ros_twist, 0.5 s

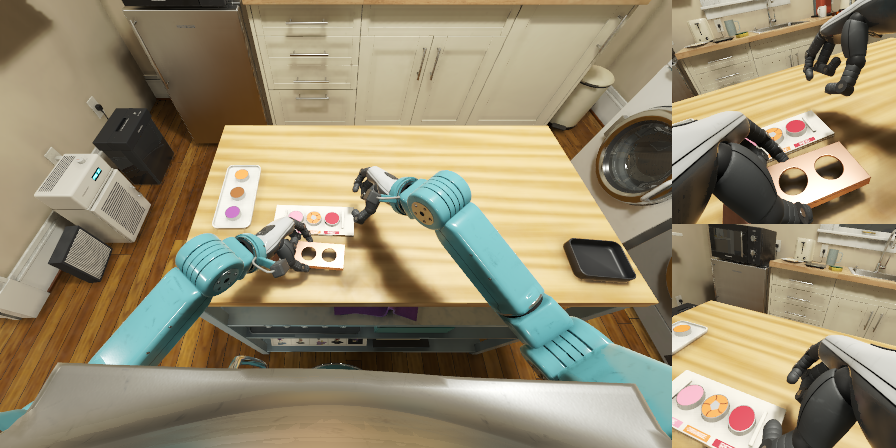R 478 -23 77, 1 54 -84, 100 -1 1, 30, tips 15 16 109, 16 78 110, 6 43 74. L 377 72 37, 0 -50 -87, -100 1 0, 33, tips 13 -13 124, 15 -77 125, 6 -45 63. Camera 121 2 555, 53 2 -85, 3 -100 0

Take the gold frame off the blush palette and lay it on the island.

right_twist: {linear: {x: 0.000, y: 0.000, z: 0.000}, angular: {x: 0.00, y: 0.00, z: 0.00}}
right_gripper: {position: 0.029}
right_thumb: {thumb_x: 0.001, thumb_y: 0.000, thumb_z: -0.004}
right_index: {index_x: 0.000, index_y: -0.003, index_z: -0.005}
right_middle: {middle_x: 0.000, middle_y: -0.001, middle_z: 0.002}
left_twist: {linear: {x: -0.004, y: 0.000, z: -0.033}, angular: {x: 0.00, y: 0.00, z: 0.00}}
left_gripper: {position: 0.033}
left_thumb: {thumb_x: -0.004, thumb_y: 0.041, thumb_z: 0.006}
left_index: {index_x: -0.003, index_y: -0.040, index_z: 0.007}
left_middle: {middle_x: 0.000, middle_y: 0.000, middle_z: 0.000}
